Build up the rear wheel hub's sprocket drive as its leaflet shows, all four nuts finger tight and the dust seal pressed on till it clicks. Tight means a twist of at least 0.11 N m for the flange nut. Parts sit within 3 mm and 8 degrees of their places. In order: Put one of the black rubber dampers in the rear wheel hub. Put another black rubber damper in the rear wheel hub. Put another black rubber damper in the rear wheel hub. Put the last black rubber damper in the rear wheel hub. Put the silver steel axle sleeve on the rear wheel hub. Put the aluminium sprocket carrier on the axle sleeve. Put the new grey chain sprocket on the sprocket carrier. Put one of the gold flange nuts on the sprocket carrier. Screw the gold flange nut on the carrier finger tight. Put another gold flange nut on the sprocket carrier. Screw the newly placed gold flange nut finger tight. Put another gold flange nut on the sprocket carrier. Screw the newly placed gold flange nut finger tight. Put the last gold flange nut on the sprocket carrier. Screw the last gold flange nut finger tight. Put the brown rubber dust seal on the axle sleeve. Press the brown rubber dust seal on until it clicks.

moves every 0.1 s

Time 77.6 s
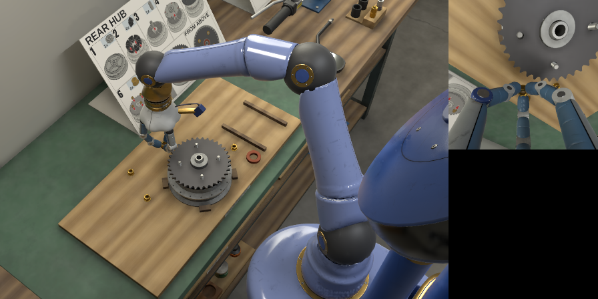C554 R463760445501600501464501407010t500488646i510506646m488507646e536674421

R511493488499451499500
R511494488499451499500
R511495488499452500500
R511497487499451500500
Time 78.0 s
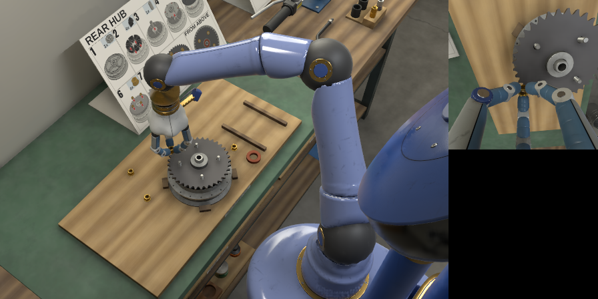C554 R468758439501600500537500407010t500488646i510506646m488507646e543672422

R510499488500452500500
R510500489500454500500e514505510
R509501490499463499500e511507511
R506503493499475499500
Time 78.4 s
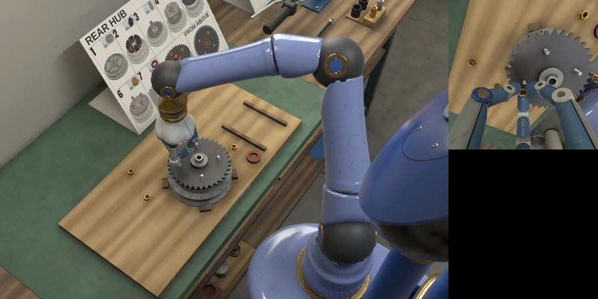C554 R472758434501600500585499447010t500488646i510506646m488507646e549674425

R503503497500486500500
R501501499
R500500500499499500500
hold
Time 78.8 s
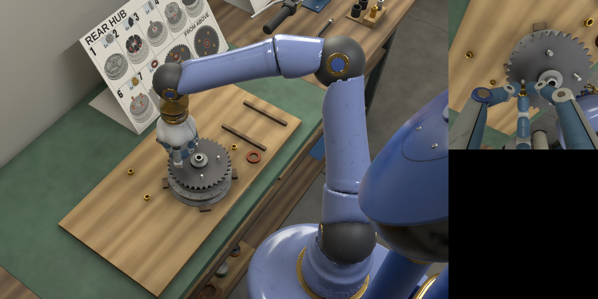C554 R473759434501600499589499454010t500488646i510506646m488507646e550675427

R500500500i492494495
R500502500
R500506501
R500507502
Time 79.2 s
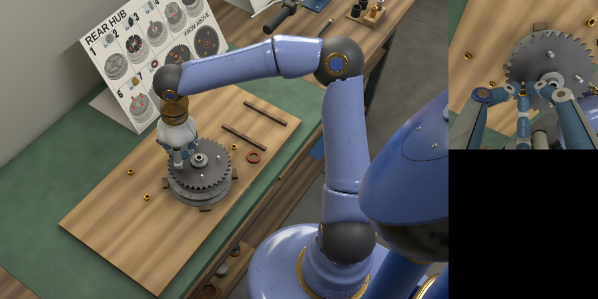C554 R473761434501600499589499454009t500487646i510506646m488507646e550675427

R500506501
R500505500
R500505500
R500504500501501500500
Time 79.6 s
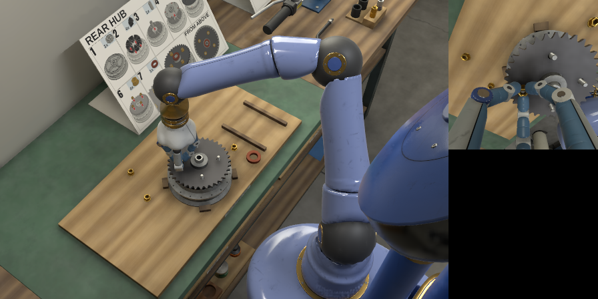C554 R473763434501600499589499454009t500487646i510506646m488507646e550676428

R500502500501502500500
R500500500500515500500
R500500500500538500500
R501500500500552500500
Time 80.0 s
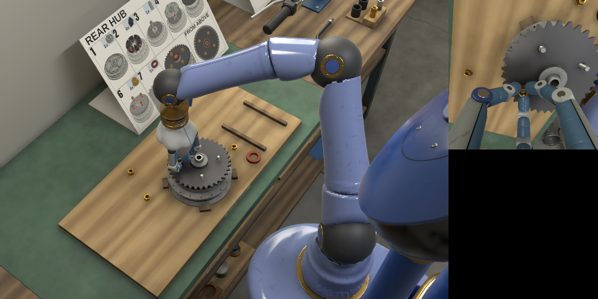C554 R473763434501600500564499423009t500488646i511505646m489508646e548674425

R501500500500556500500i491496496m507494496
R501500500500556500500
R501500500500556500500
R501500500500557500500
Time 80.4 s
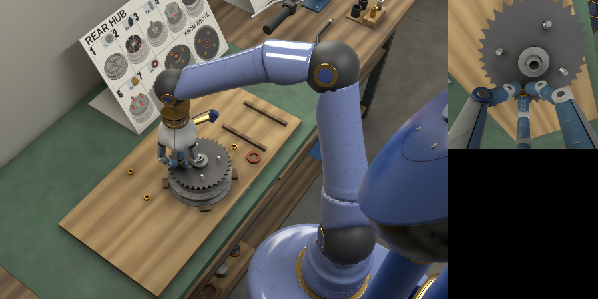C554 R473763434500600499483500401009t500488646i510506646m488507646e545668416

R500500499500556500500e493493486
R500500499500556500500
R500500500500556500500
R500500499500557499500
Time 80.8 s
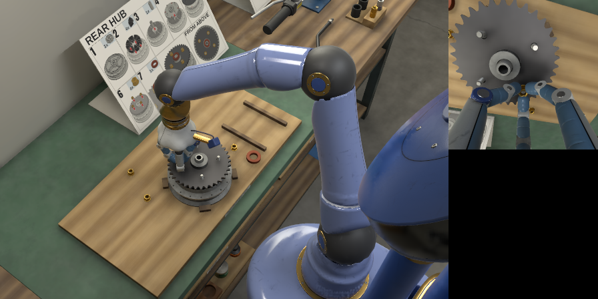C554 R473763434500600500414500449010t500488646i510506646m488507646e542665409

R500500500500556499500
R500500500500556500500
R500500500501556500500
R499500500500556500500
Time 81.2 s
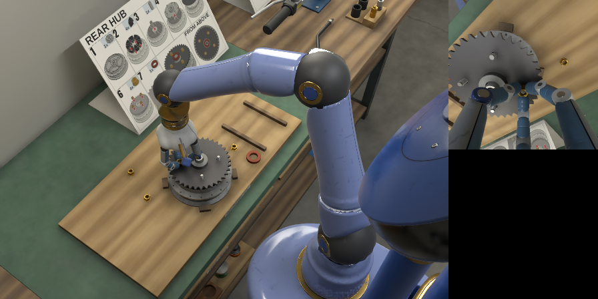C554 R473763434501600500405501532010t500488646i510506646m488507646e538663404

R499500500500556500500e496499494
R500500500500557500500
R500500500500557500500
R499500500500556500500
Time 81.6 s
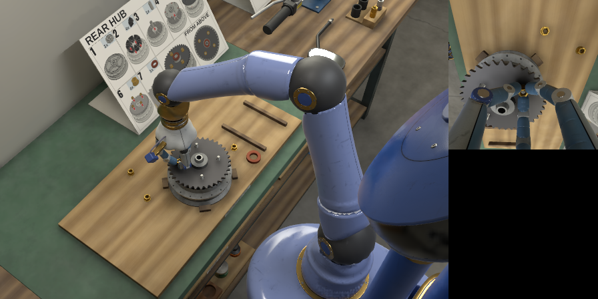C554 R472763434501600499463501593009t500488646i510506646m488507646e536663401

R499500501501556500500
R500500501501557500500
R500500501500556500500
R500500501500555500500
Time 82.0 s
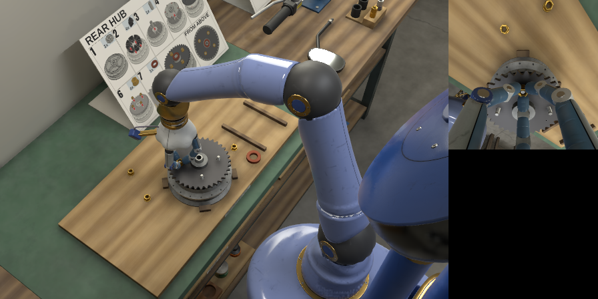C554 R472763434501600499547500588009t500487646i510506646m488507646e534662397

R500500501501556500500
R500500500501556500500e498499496
R500500500500557500500
R501500501500557500500
